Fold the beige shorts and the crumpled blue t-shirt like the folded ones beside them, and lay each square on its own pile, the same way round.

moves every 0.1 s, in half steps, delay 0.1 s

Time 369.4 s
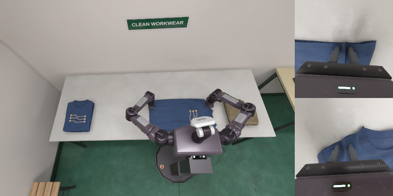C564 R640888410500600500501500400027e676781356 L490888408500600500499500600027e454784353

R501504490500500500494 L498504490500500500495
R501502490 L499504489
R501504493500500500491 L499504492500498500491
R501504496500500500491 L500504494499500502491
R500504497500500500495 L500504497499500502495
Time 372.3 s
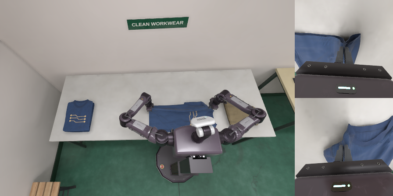C564 R640872399487599500501501400003e687777343 L490872398513599500499500600004e444779340

R500456469498500511500 L499456470501502490500
R502458467498500511500 L499458470499502489500
R502458467499500510500 L498460469499500489500
R500460466501500511500 L499460467499500489500
R500460466501500511500 L500460466499500489500
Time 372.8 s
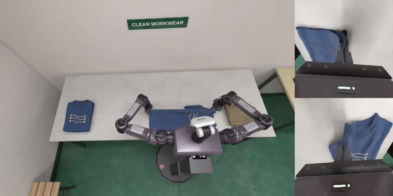C564 R641860391477597500501500400003e693774330 L489860390523597500499500600004e438776328

R502460464500498513500 L500460463499500489500
R502462464500498513500 L500460466500500487500
R500462463500500513500 L499462465499500486500
R500462463498500514500 L499464462499502486500
R500462463498500514500 L500464460499502486500
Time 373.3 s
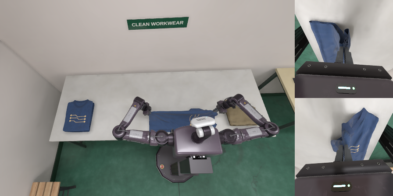C564 R641849381465594500501501400003e696774316 L489849380535594500499500600004e435775315

R500464460500500513500 L501464462499500486500
R501464459501500514500 L500464460500500487500
R501464456501500514500 L500464457500500487500
R500466457500500513500 L501464456499500486500
R500466457498500514500 L501466456499500486500
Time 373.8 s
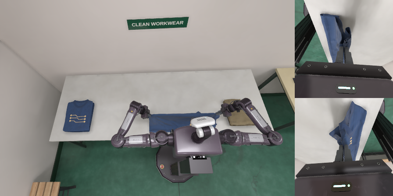C564 R641839370453588501500501400003e697775301 L489840369546589500499500600004e435774300

R500466457498500514500 L500468457499500486500
R501468456500498513500 L500468457500502487500
R503472460501498511500e490500457 L500470460499502489500e508492460
R502476464501500511500e493490459 L500474463499500489500e510484458
R500480469499500510500e492488467 L500480469499500492500e509488465
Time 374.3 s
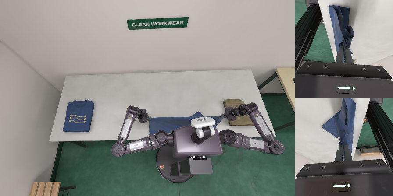C564 R641831359443582500501501400003e695776287 L490831358557582500499500600004e437774286

R501484474499500507500e491490474 L498484475501500493500e511492472
R500488482499500504500e494492482 L499488480500500494500e507488480
R499492486500500503500e496492486 L499492486498500496500e506490490
R502494491500500503500 L499496492e502494494
R501498496
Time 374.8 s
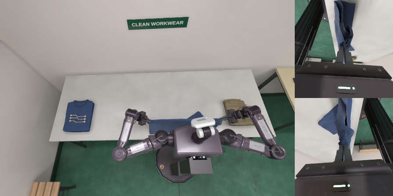C564 R641828354439579500500500400003e693774280 L489828353561579500499501600004e439771278

hold
L500498497
hold
hold
hold
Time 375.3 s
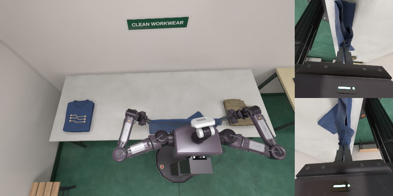C564 R641828353438579500500500400003e693774279 L490828352561579500499501600004e439770278

hold
hold
hold
hold
hold
hold
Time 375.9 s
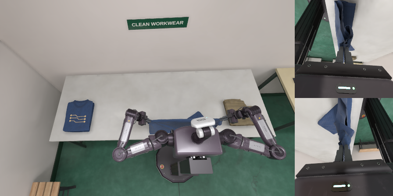C564 R641828353438579500500500400003e693774279 L489828352561579500499501600004e439770278

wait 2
R502500501 L499502502
R500504506500500497500e504490511 L499504507e498494511
R499508510e505488515 L499506510500502503500e495488515
R500510513500498497500 L500510513499502504500e492488519
R503510515500498497500 L500512516499500504500e495494525
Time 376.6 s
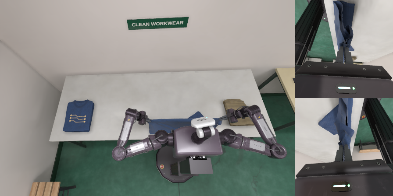C564 R641829355439580500501500400003e694772281 L489829354560580500500501600004e439769280

R501512520500500494500 L498514517499500504500e492498525
R500516521500500494500 L499516520500502506500e492494530
R499518523500500494500 L499518526500502506500
R501520527498498493500 L499520528499500507500
R501522530499498492500 L498522530499500507500
